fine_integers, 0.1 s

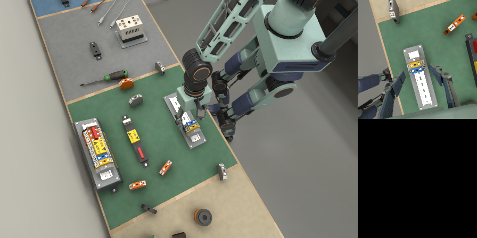R 397 304 72, -6 16 -99, 93 36 0, 80. Base. Camera 533 599 803, -12 -38 -92, -99 9 9
39655,30428,7153,-16902,-24754,-1491,7975,0,0,0

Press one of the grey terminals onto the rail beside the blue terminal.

39016,31071,9553,-17784,-23741,-1868,7973,-2,-1,0
